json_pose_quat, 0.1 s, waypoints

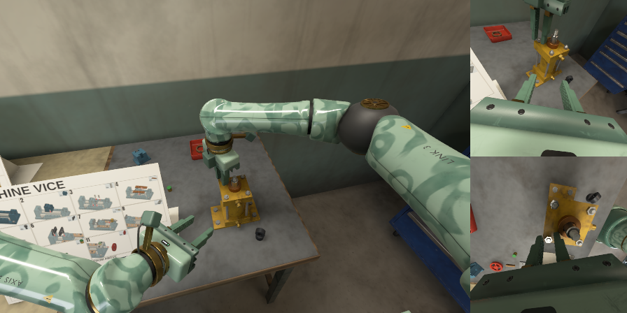R 512 -65 166, -1 -1 -100, -92 -38 1, 21. L 368 16 173, 62 -62 -49, -71 -70 0, 48. Base. Head -13 44. Camera 127 -18 620, 71 -16 -69, -22 -98 0
{"right": {"position": [0.512, -0.065, 0.166], "rotation": [0.005, 0.832, -0.555, -0.002], "gripper": 0.021}, "left": {"position": [0.368, 0.016, 0.173], "rotation": [0.194, 0.796, -0.331, 0.469], "gripper": 0.048}, "base": [0.000, 0.000, 0.000], "head": [-0.221, 0.760]}

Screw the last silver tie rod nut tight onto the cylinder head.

{"right": {"rotation": [0.005, 0.992, -0.125, -0.001]}, "base": [0.000, 0.000, -0.001], "head": [-0.226, 0.760]}
